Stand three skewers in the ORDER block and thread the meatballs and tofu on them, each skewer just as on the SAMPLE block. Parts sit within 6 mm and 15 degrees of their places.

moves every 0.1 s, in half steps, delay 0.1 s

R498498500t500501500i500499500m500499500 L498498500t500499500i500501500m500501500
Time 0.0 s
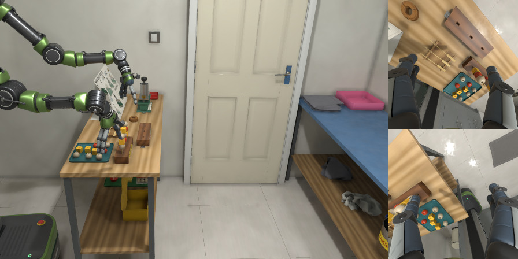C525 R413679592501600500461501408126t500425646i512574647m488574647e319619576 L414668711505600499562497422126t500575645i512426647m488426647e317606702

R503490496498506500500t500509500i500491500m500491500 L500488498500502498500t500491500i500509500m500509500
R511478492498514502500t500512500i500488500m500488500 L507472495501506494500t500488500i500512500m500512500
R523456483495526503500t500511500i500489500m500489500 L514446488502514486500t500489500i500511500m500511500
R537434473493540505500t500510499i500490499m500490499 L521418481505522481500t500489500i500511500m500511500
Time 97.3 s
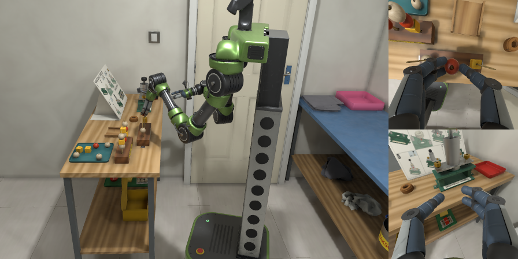C525 R470695803412534532534500594032t500474646i512524647m488524647e551693721 L436687705465594498494500600022t500519645i512480646m488480647e503681632

L503576496
L503566496
L500550498
L500532498
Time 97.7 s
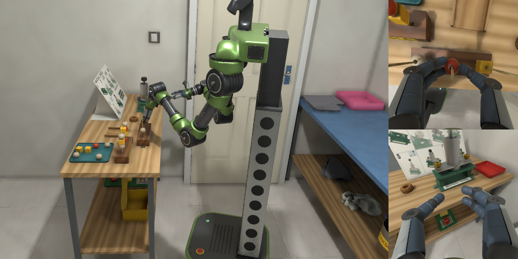C525 R470695803412534532534500594032t500474646i512524647m488524647e551693721 L436699705465594498494500600022t500519645i512480646m488480647e506684628

hold
hold
hold
hold
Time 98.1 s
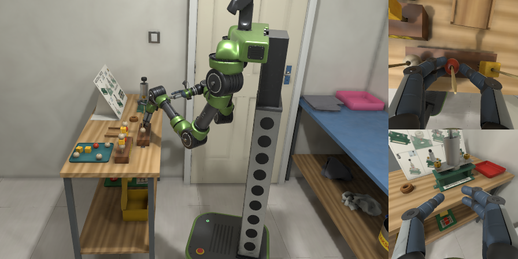C525 R470695803412534532534500594032t500474646i512524647m488524647e551693721 L436703705465594498494500600022t500519645i512480646m488480647e507685627

Lt500499500m500502500
Lt500501500i500501500m500501500
Lt500502500i500498500m500498500
Lt500503500i500497500m500497500
Lt500504500i500495500m500495500
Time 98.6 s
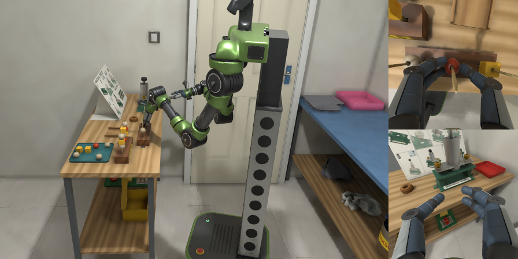C525 R470695803412534532534500594032t500474646i512524647m488524647e551693721 L436703705465594498494500600024t500521645i512480647m488479647e507685627

Lt500507500i500493500m500493500
hold
hold
Lt500502500
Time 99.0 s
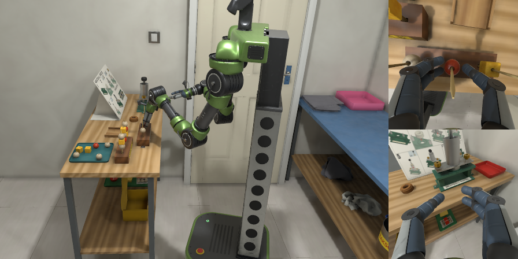C525 R470695803412534532534500594032t500474646i512524647m488524647e551693721 L436703705465594498494500600036t500527645i512474647m488473647e507685627

hold
Lt500501500
hold
hold
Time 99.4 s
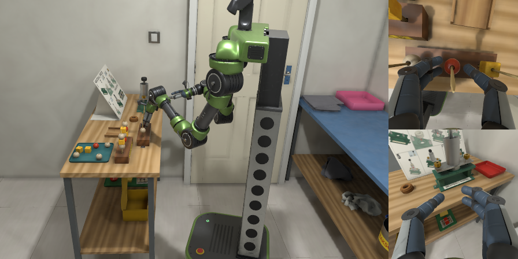C525 R470695803412534532534500594032t500474646i512524647m488524647e551693721 L436703705465594498494500600039t500529645i512472647m488472647e507685627

hold
L502480498
L502458498
L502424498
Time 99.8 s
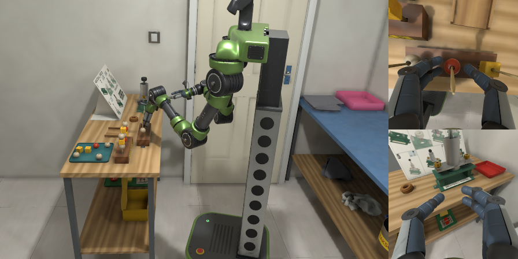C525 R470695803412534532534500594032t500474646i512524647m488524647e551693721 L436702705465594498494500600040t500529645i512472647m488472647e507684627

L500400498
L501382496
L495374493
L479376478
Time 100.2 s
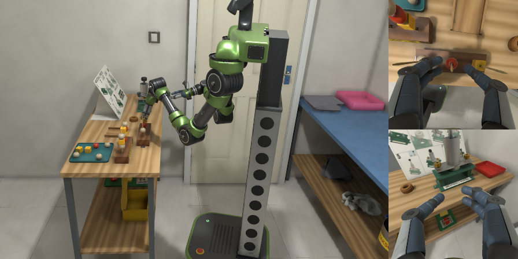C525 R470695803412534532534500594032t500474646i512524647m488524647e551693721 L436686705464593499495499600040t500529645i512472647m488472647e502680633

L459386463498500502500
L430416440
L411448425500502502500
L394474413500502502500
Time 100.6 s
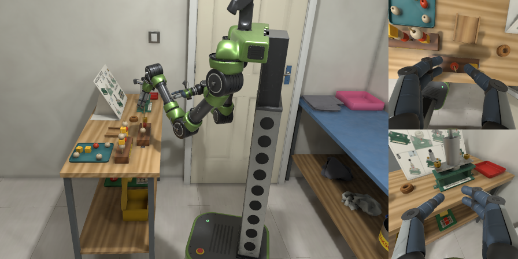C525 R470696803412534532534500594032t500474646i512524647m488524647e551693721 L428669699464593498495500600040t500529645i512472647m488472647e493674635

L389490408500504502500
L389500406499504504500
L389510406
L393526408499502504500
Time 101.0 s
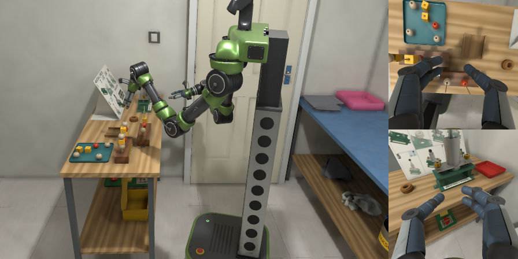C525 R470695803412534532534500594032t500474646i512524647m488524647e551693721 L409668684463593499497500600040t500529645i512472647m488472647e484672628

L395542411499502504500
L402562418
L409578423502502502500
L418594430502502502500
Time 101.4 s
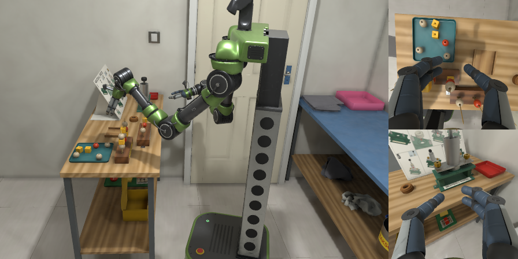C525 R470695803412534532534500594032t500474646i512524647m488524647e551693721 L392675670461592499498501600040t500529645i512472647m488472647e478671620

L425604436
L429610438499502504500
L433612439499502504500
L436606443
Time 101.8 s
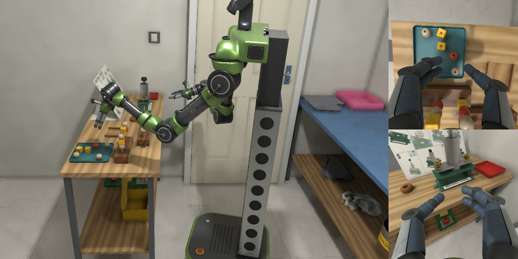C525 R470695803412534532534500594032t500474646i512524647m488524647e551693721 L379692660460592499499500600040t500529645i512472647m488472647e477672614

L443596449500502502500
L454574458
L468554471
L481530481
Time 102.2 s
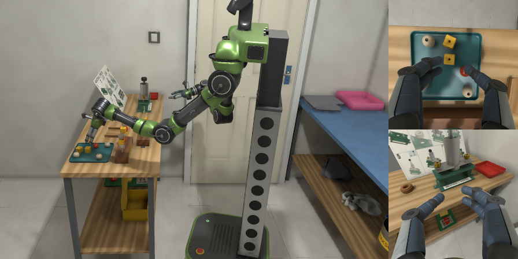C525 R470695803412534532534500594032t500474646i512524647m488524647e551693721 L369708653460592499500501600040t500529645i512472647m488472647e473670611

hold
hold
hold
L502498498
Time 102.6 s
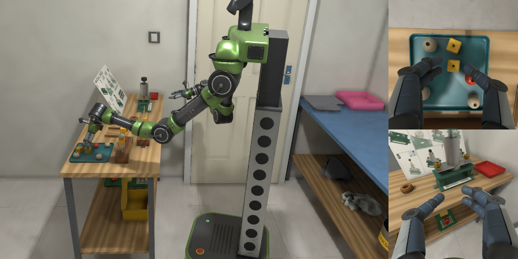C525 R470695803412534532534500594032t500474646i512524647m488524647e551693721 L367711651459591499500501600040t500529645i512472647m488472647e473669610

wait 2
L504508499502504502500
L504518499502506502500
L504530499
L502534498502504500500
L502534498
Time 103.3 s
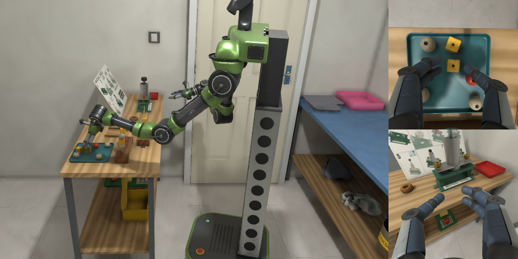C525 R470695803412534532534500594032t500474646i512524647m488524647e551693721 L368714651459591501502500600040t500529645i512472647m488472647e474670610

L502528498
L502518498
hold
hold
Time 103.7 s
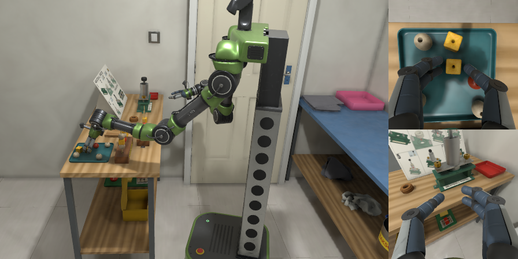C525 R470695803412534532534500594032t500474646i512524647m488524647e551693721 L368718651459591502503500600040t500529645i512472647m488472647e474670610

hold
Lt500496500i500504500m500505500
Li500505500m500506500
Lt500496500i500505500
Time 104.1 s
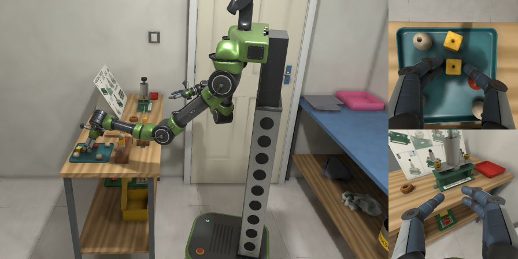C525 R470695803412534532534500594032t500474646i512524647m488524647e551693721 L368719651459591502503500600034t500526645i512475647m488475647e474670610

Lt500496500i500505500m500506500
Lt500496500i500505500m500506500
Lt500496500i500505500m500506500
Lt500496500i500505500m500506500
